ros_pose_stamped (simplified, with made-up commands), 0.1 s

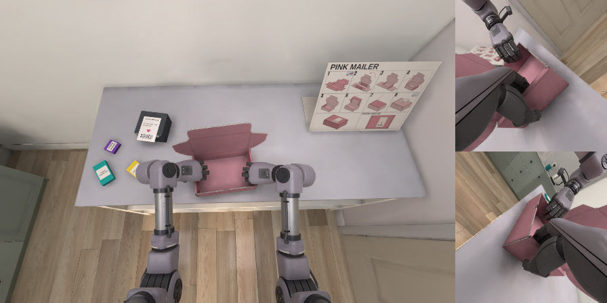R 411 -116 823, 33 6 -94, -2 100 6, 21, tips 15 30 124, 22 67 125, 5 67 125, -13 69 121, -33 69 109. L 419 118 818, 23 -4 -97, -2 100 -4, 29, tips 16 -26 124, 22 -70 125, 5 -71 125, -13 -70 122, -33 -70 109. Base. Camera 216 -2 1605, 36 -1 -93, -3 -100 0
right_pose: {position: {x: 0.4106, y: -0.1157, z: 0.8226}, orientation: {x: -0.003, y: 0.985, z: 0.030, w: 0.169}}
right_gripper: {position: 0.0213}
right_thumb: {thumb_x: 0.0151, thumb_y: 0.0303, thumb_z: 0.1238}
right_index: {index_x: 0.0222, index_y: 0.0666, index_z: 0.1253}
right_middle: {middle_x: 0.0050, middle_y: 0.0667, middle_z: 0.1252}
right_ring: {ring_x: -0.0127, ring_y: 0.0685, ring_z: 0.1213}
right_little: {little_x: -0.0328, little_y: 0.0695, little_z: 0.1093}
left_pose: {position: {x: 0.4191, y: 0.1182, z: 0.8180}, orientation: {x: -0.010, y: 0.993, z: -0.019, w: 0.117}}
left_gripper: {position: 0.0294}
left_thumb: {thumb_x: 0.0159, thumb_y: -0.0260, thumb_z: 0.1244}
left_index: {index_x: 0.0225, index_y: -0.0695, index_z: 0.1254}
left_middle: {middle_x: 0.0050, middle_y: -0.0712, middle_z: 0.1254}
left_ring: {ring_x: -0.0128, ring_y: -0.0701, ring_z: 0.1215}
left_little: {little_x: -0.0330, little_y: -0.0705, little_z: 0.1091}
base: {forward: 0.0000, left: 0.0000, turn_left: 0.000}

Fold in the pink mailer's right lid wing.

right_pose: {position: {x: 0.4371, y: -0.1142, z: 0.8297}, orientation: {x: -0.018, y: 0.967, z: 0.037, w: 0.250}}
right_gripper: {position: 0.0298}
right_thumb: {thumb_x: 0.0152, thumb_y: 0.0243, thumb_z: 0.1248}
right_index: {index_x: 0.0222, index_y: 0.0688, index_z: 0.1258}
right_middle: {middle_x: 0.0050, middle_y: 0.0680, middle_z: 0.1256}
right_ring: {ring_x: -0.0131, ring_y: 0.0684, ring_z: 0.1214}
right_little: {little_x: -0.0326, little_y: 0.0694, little_z: 0.1093}
left_pose: {position: {x: 0.4318, y: 0.1166, z: 0.8284}, orientation: {x: -0.004, y: 0.971, z: -0.029, w: 0.236}}
left_gripper: {position: 0.0283}
left_thumb: {thumb_x: 0.0157, thumb_y: -0.0261, thumb_z: 0.1245}
left_index: {index_x: 0.0226, index_y: -0.0684, index_z: 0.1250}
left_middle: {middle_x: 0.0050, middle_y: -0.0684, middle_z: 0.1250}
left_ring: {ring_x: -0.0130, ring_y: -0.0696, ring_z: 0.1215}
left_little: {little_x: -0.0332, little_y: -0.0694, little_z: 0.1093}
base: {forward: -0.0001, left: 0.0000, turn_left: 0.000}
